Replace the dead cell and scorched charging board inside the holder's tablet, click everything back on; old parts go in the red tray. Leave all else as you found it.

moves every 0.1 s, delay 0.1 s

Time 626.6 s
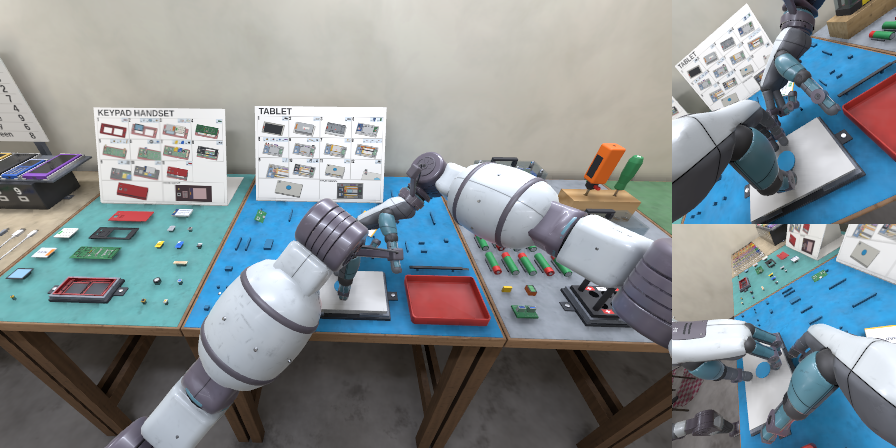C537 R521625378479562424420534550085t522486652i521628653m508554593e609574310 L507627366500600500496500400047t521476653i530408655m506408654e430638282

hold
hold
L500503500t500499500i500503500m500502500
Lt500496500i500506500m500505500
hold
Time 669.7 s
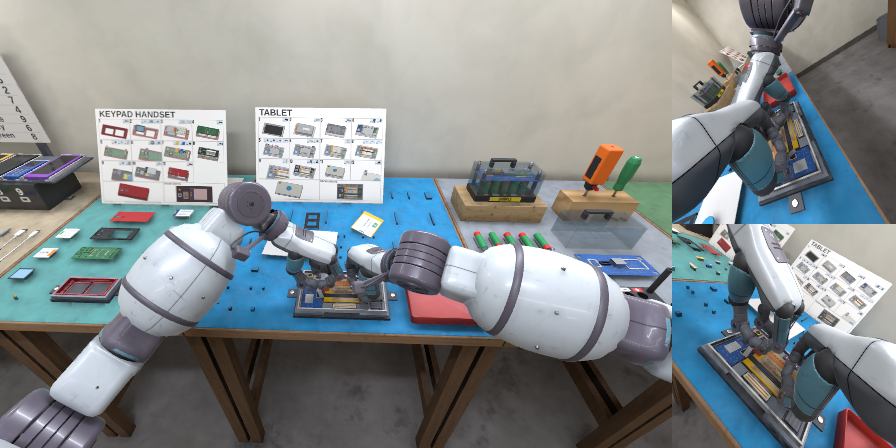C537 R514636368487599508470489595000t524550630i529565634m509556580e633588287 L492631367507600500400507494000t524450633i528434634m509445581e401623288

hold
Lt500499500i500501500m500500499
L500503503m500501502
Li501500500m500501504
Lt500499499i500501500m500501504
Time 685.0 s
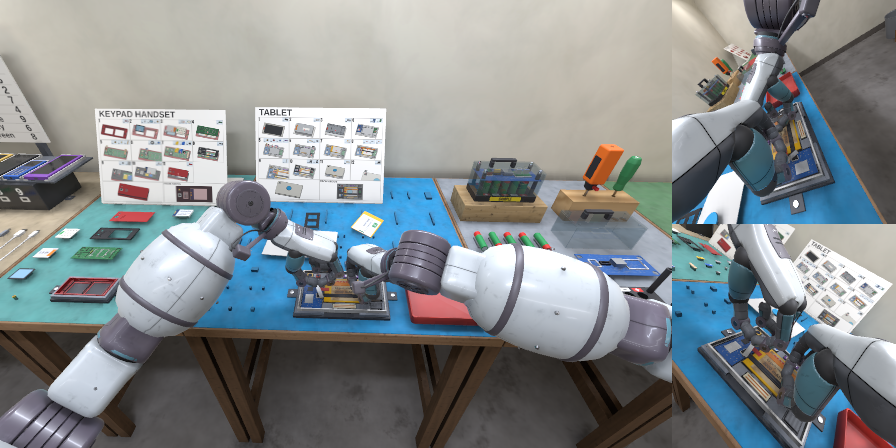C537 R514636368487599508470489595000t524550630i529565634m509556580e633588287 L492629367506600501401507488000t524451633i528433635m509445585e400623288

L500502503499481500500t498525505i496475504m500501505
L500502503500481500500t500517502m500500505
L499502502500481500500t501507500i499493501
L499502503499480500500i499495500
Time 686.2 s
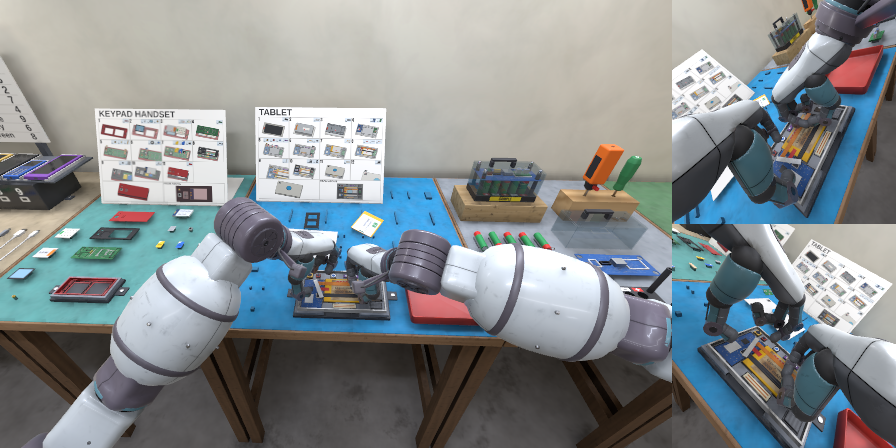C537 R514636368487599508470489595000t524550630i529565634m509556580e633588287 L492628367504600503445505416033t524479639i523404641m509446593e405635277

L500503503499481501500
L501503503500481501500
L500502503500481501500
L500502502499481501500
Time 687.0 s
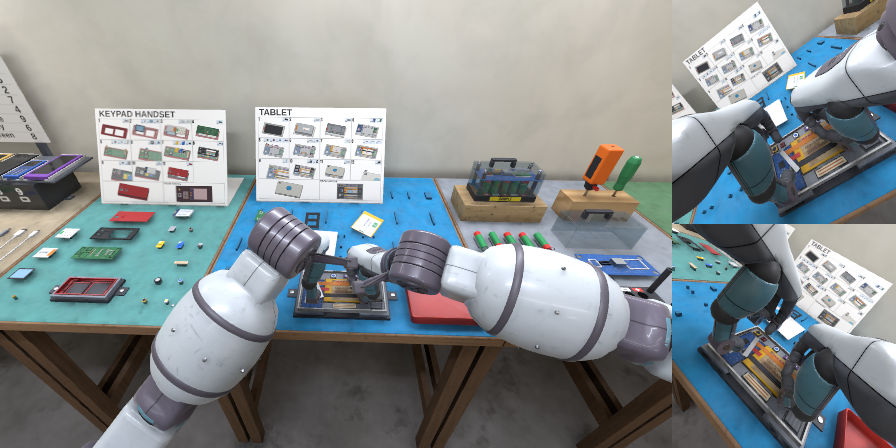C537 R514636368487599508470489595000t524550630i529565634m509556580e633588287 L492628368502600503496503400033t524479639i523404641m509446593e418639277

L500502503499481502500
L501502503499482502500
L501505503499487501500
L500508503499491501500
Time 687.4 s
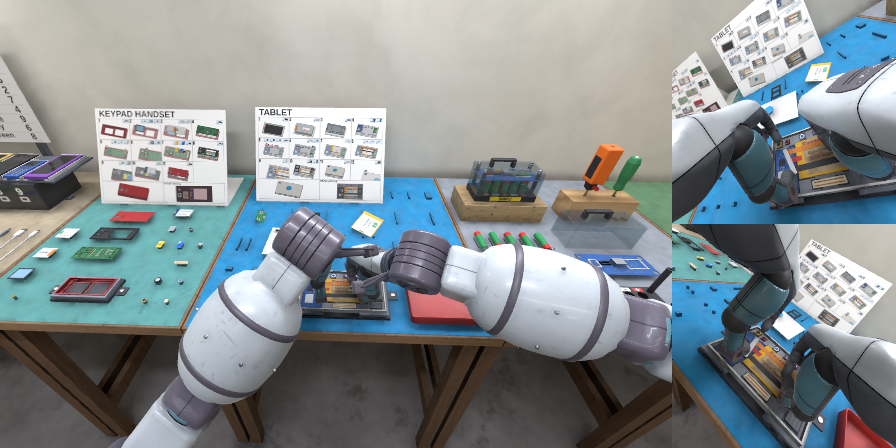C537 R514636368487599508470489595000t524550630i529565634m509556580e633588287 L492628368500600503523503403033t524479639i523404641m509446593e427641279

hold
L500504502
hold
L500502502500500500500
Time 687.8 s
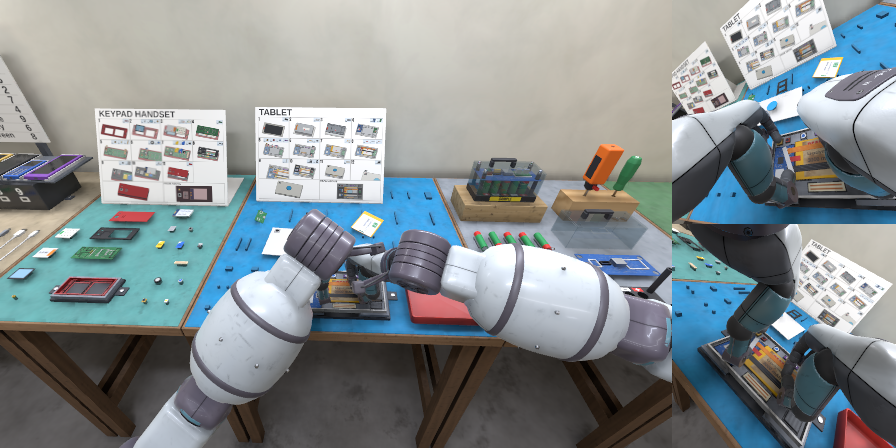C537 R514636368487599508470489595000t524550630i529565634m509556580e633588287 L492630368499600502531502405033t524479639i523404641m509446593e429641278

L500502503
hold
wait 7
L500507502
L500512502500501500500
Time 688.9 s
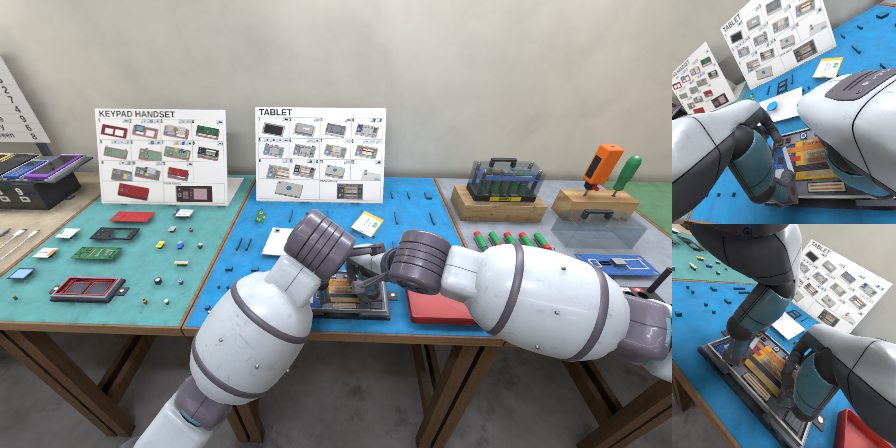C537 R514636368487599508470489595000t524550630i529565634m509556580e633588287 L492630368499600503531503405033t524479639i523404641m509446593e429642278

L499513502
L499511502t500499497i500501497
L500508502t500499500i500502500m500500499
L500506503t500496499i501504499m500500497
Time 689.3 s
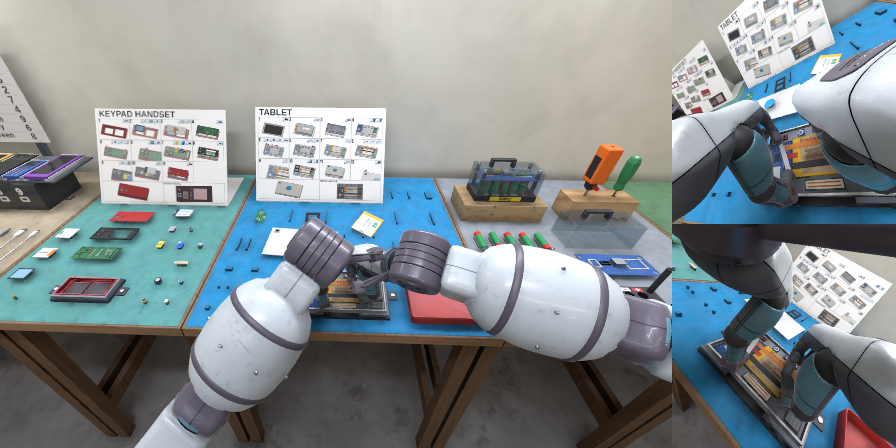C537 R514636368487599508470489595000t524550630i529565634m509556580e633588287 L492633368499600503530503405033t524479638i523405640m509446593e428643276

L500505503t501494499i501506499m500501496
L500506503t501494499m500501496e497499501
L500506503t500498499i500501499m500500496
Lt500499500m500500496
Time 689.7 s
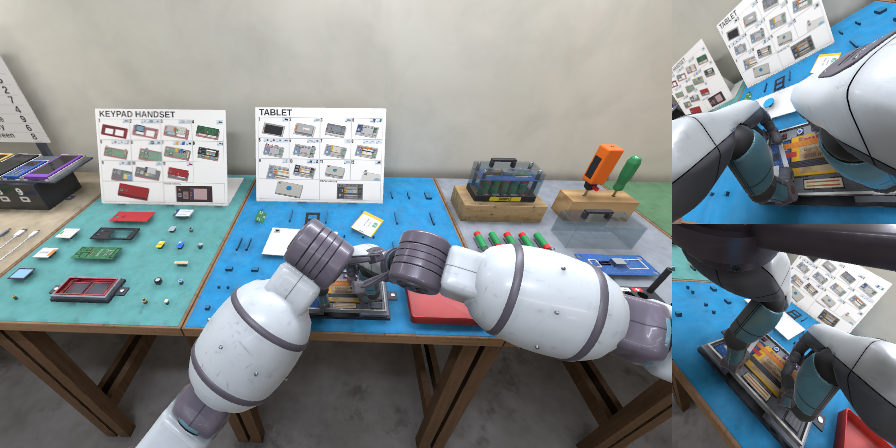C537 R514636368487599508470489595000t524550630i529565634m509556580e633588287 L492634368500600503530503405027t523475637i524409639m509447589e428643276

L500506502m500500496
Li500501499m500499497
Lt500498499
hold
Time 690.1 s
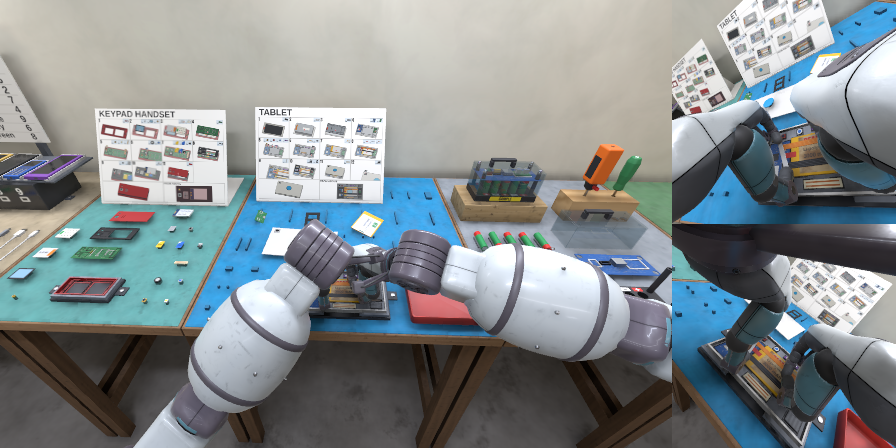C537 R514636368487599508470488595000t524550630i529565634m509556580e633588287 L492634368500600503530503405027t523475636i524408638m509446585e427642276

L499505503
L499503503i500502499
hold
L500502502
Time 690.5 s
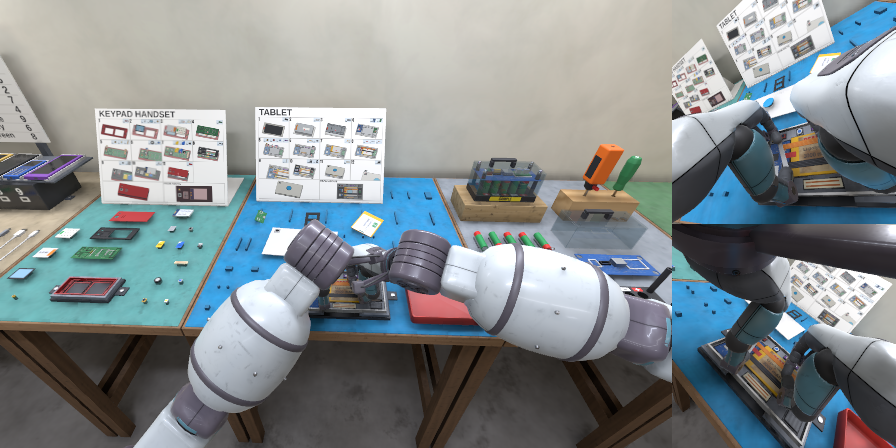C537 R514636368487599508470489595000t524550630i529565634m509556580e633588287 L492634368500600503530503405028t523476635i524408637m509446584e427642276

L500501502
hold
L500500503t501497499
L500499503i501503499m500500499
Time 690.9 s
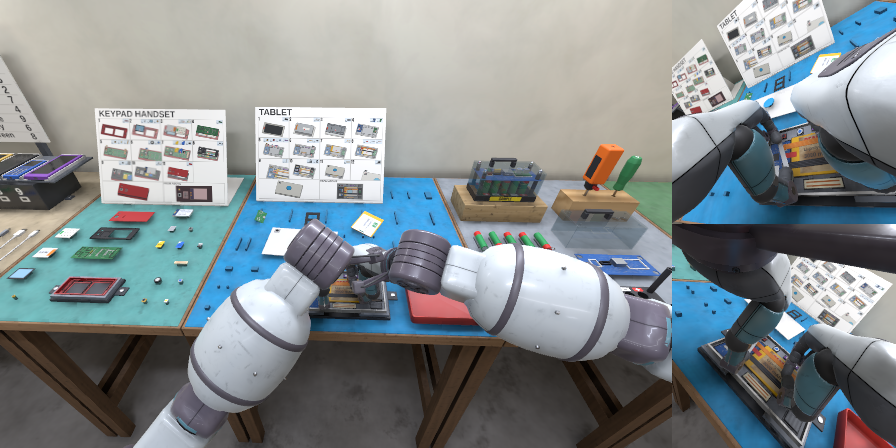C537 R514636368487599508470489595000t524550630i529565634m509556580e633588287 L492634368499600503530503405028t523476636i524408637m509446584e427642276

L500496503t501496499i501504499m500499497
L500494502
L500491502t500496499m500499497
L500491503m500500498
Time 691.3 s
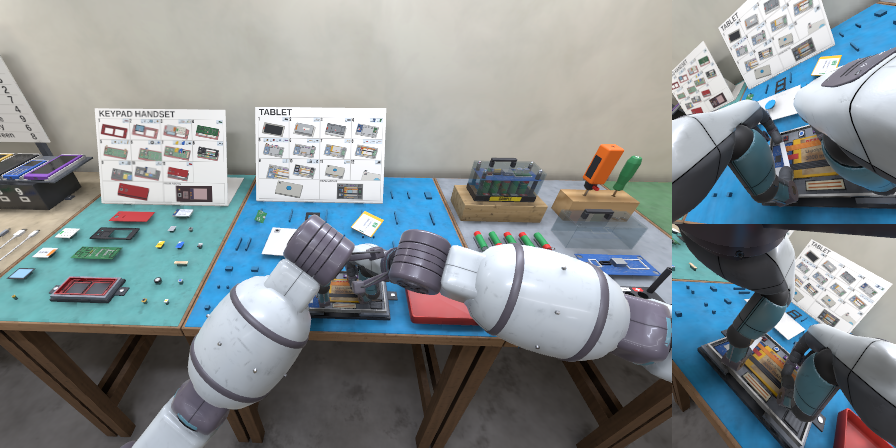C537 R514636368487599508470489595000t524550630i529565634m509556580e633588287 L492631368499600503530503405028t524475635i525409637m509445581e428642277

L500495503m500500498
L500500503499500500500
hold
hold
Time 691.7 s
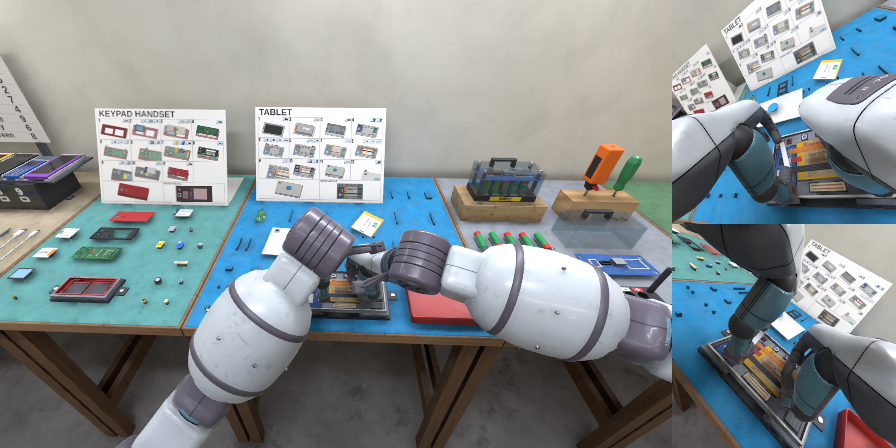C537 R514636368487599508470489595000t524550630i529565634m509556580e633588287 L492628368500600503530503405028t524475635i525409637m509445579e429641279

hold
hold
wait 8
L491502502500505499500
L481502501500511497500
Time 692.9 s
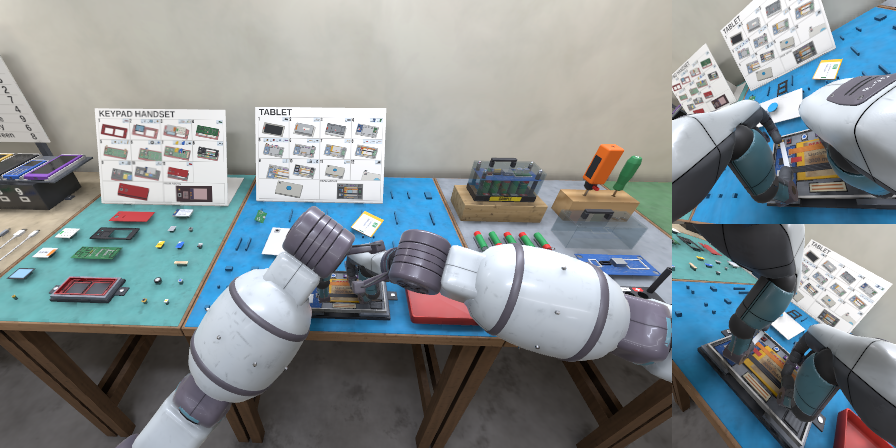C537 R514636368487599508470489595000t524550630i529565634m509556580e633588287 L490628368500600503528503404028t524475635i525409637m509445579e427641278

L473502500500515495500
L470502499500517493500e459500479
L468503499500518493500
L467502500500518493500
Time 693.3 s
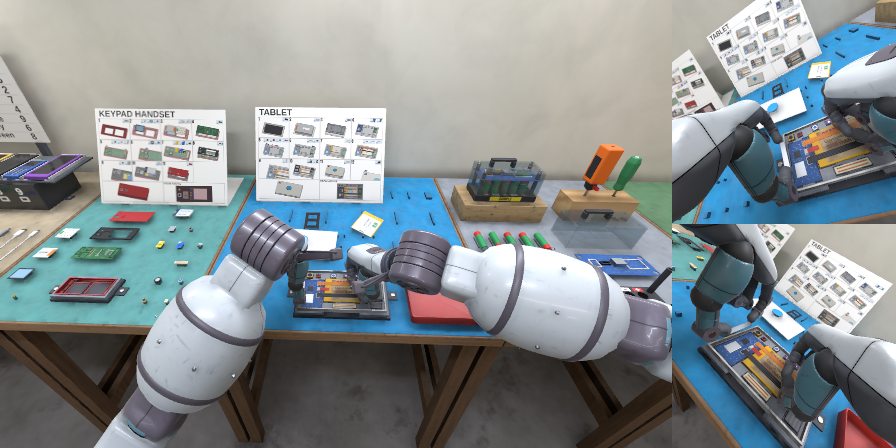C537 R514636368487599508470489595000t524550630i529565634m509556580e633588287 L479629366508600502504502400028t524475635i525409637m509445579e411641271

L468502500500518494500
L471503500500517494500
L477507500500513495500
L484513501500509496500
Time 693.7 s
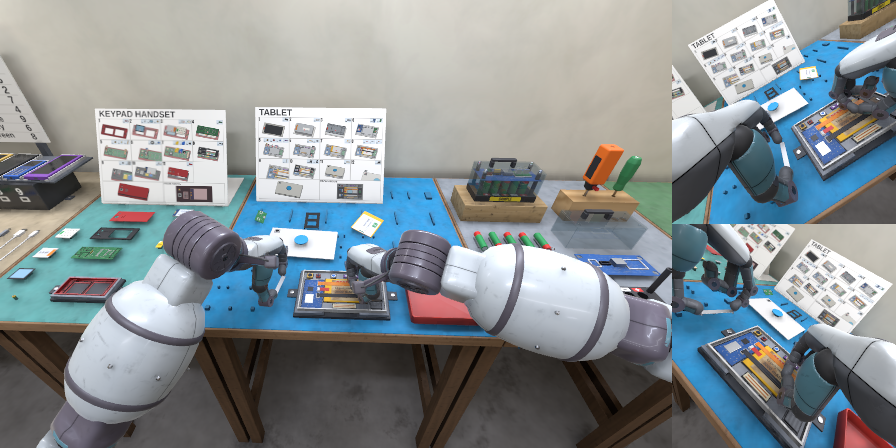C537 R514636368487599508470489595000t524550630i529565634m509556580e633588287 L469629365515599500482503402028t524475635i525409637m509445579e400639265

L492519502500505498500
L497524502
L499521502
L500515502
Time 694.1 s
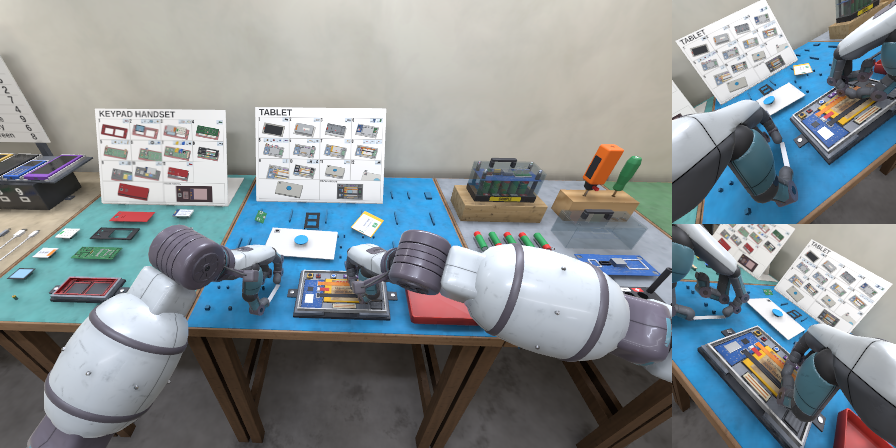C537 R514636368487599508470489595000t524550630i529565634m509556580e633588287 L466636365517598499476503403028t524475635i525409637m509445579e395640258

L500508503
hold
hold
hold
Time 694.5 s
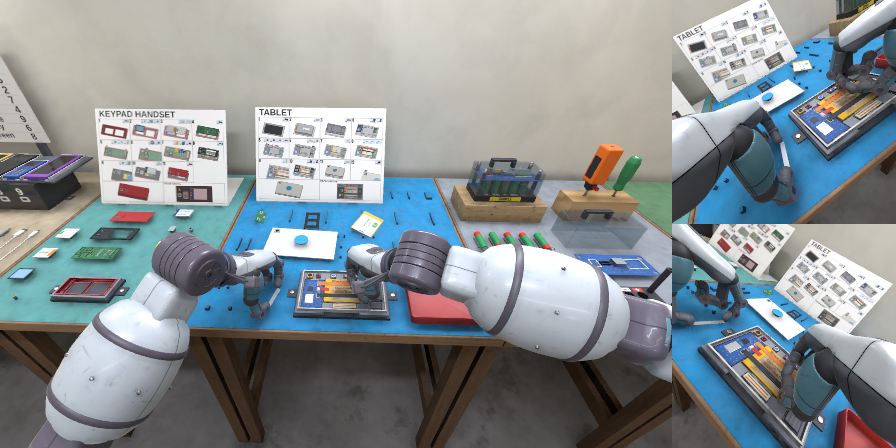C537 R514636368487599508470489595000t524550630i529565634m509556580e633588287 L466638365517598499476503403028t524475635i525409637m509445579e395641256

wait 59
Lt502496499i500504499
hold
hold
hold
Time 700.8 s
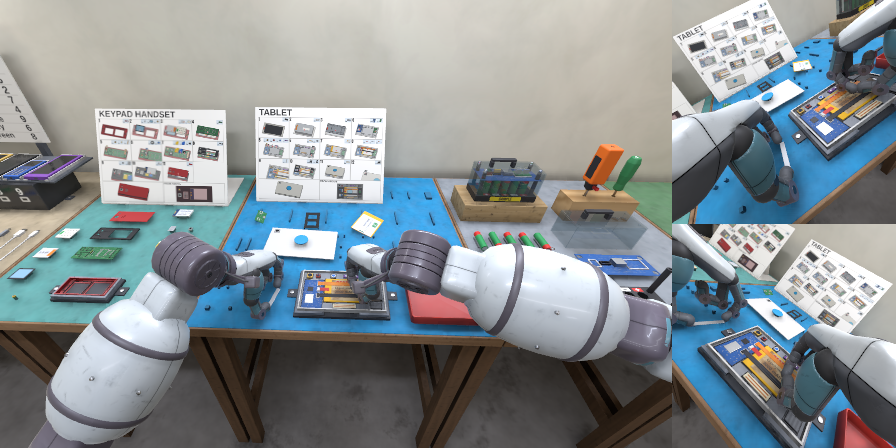C537 R514636368487599508470489595000t524550630i529565634m509556580e633588287 L466638365517598499476503403028t525475635i524409637m509445579e395641256

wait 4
Lt499496499
hold
hold
hold
